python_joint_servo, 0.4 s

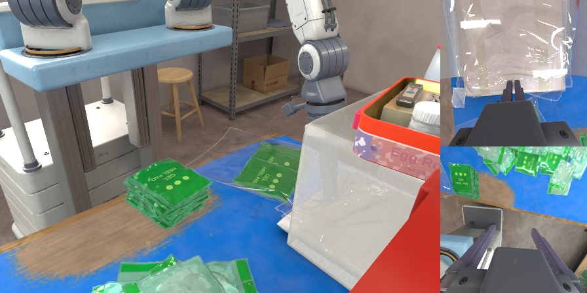R joints 53 -2 125 0 57 -53, 450 -416 322, 0 0 -100, 0 -100 0, 80. L joints -16 56 92 -9 18 20, 796 52 49, 25 -2 -97, -7 -100 0, 5. Torso joints 712. Camera 985 -477 433, -58 65 -49, 74 67 1
right.servo_j([0.934, -0.040, 2.179, 0.000, 1.002, -0.933])
right.gripper.move(0.080)
left.servo_j([-0.275, 0.982, 1.614, -0.165, 0.306, 0.356])
left.gripper.move(0.005)
torso.move(0.712)

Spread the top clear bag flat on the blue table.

right.servo_j([0.934, -0.041, 2.179, 0.000, 1.003, -0.933])
left.servo_j([-0.276, 0.956, 1.626, -0.156, 0.324, 0.346])
left.gripper.move(0.006)
